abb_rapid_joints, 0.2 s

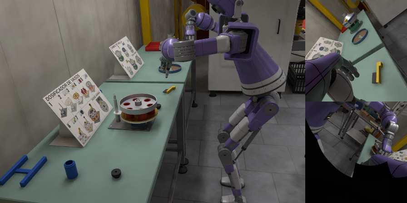R joints 27 73 22 115 118 -102 -57, 327 -331 264, 0 0 -100, 0 100 0, 51, tips 15 14 124, 24 80 126, 6 80 125, -10 40 66. L joints 120 47 -104 120 77 -38 2, 457 29 177, 18 -2 -98, -27 96 -7, 54, tips 15 -13 124, 24 -81 126, 6 -81 126, -10 -40 66. Torso joints 440. Base. Camera 164 1513 713, 23 -87 -43, -97 -22 -8
T_ROB_R: MoveAbsJ [26.9,72.9,22.1,114.6,118.4,-101.6,-57.4], vmax, fine, tool0;
T_ROB_R: g_MoveTo 51.0;
T_ROB_R: Set_thumb [14.8,13.7,124.3];
T_ROB_R: Set_index [23.9,79.7,125.8];
T_ROB_R: Set_middle [6.1,79.7,125.3];
T_ROB_R: Set_ring [-9.8,40.5,65.6];
T_ROB_L: MoveAbsJ [120.1,46.6,-104.1,119.7,77.0,-38.2,1.5], vmax, fine, tool0;
T_ROB_L: g_MoveTo 53.5;
T_ROB_L: Set_thumb [15.1,-12.6,124.4];
T_ROB_L: Set_index [23.7,-80.9,125.7];
T_ROB_L: Set_middle [6.1,-81.4,125.6];
T_ROB_L: Set_ring [-10.2,-40.3,65.8];
Set_torso [440.2];
Set_base [0.0,0.0,0.0];

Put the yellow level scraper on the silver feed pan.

T_ROB_R: Set_thumb [14.3,13.5,124.3];
T_ROB_R: Set_index [23.9,80.4,125.7];
T_ROB_R: Set_middle [6.1,80.2,125.3];
T_ROB_R: Set_ring [-9.8,40.5,65.7];
T_ROB_L: MoveAbsJ [116.7,42.5,-102.5,120.2,62.5,-42.1,22.5], vmax, fine, tool0;
T_ROB_L: g_MoveTo 53.9;
T_ROB_L: Set_thumb [15.3,-12.3,124.5];
T_ROB_L: Set_index [23.7,-81.1,125.7];
T_ROB_L: Set_middle [6.0,-81.5,125.6];
T_ROB_L: Set_ring [-10.2,-40.4,65.1];
